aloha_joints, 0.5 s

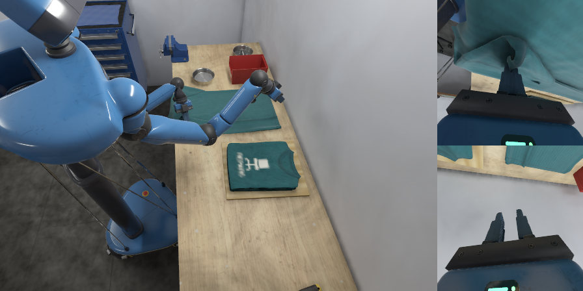R joints 10 43 92 -2 -92 2, 744 -340 1176, 65 -15 -74, 22 98 0, 28. L joints -12 10 98 34 -109 -85, 447 21 911, -17 -50 -85, 95 -31 -1, 3. Torso joints 725. Base. Camera -82 -768 1991, 41 41 -81, 73 -68 3
[-0.203, 0.174, 1.711, 0.586, -1.898, -1.490, 0.03, 0.174, 0.745, 1.598, -0.037, -1.609, 0.033, 0.30, 0.725, 0.000, 0.000, 0.000]

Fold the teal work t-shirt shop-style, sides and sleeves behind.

[-0.188, 0.187, 1.740, 0.601, -1.927, -1.464, 0.03, 0.173, 0.745, 1.599, -0.037, -1.609, 0.033, 0.30, 0.725, 0.000, 0.000, 0.000]
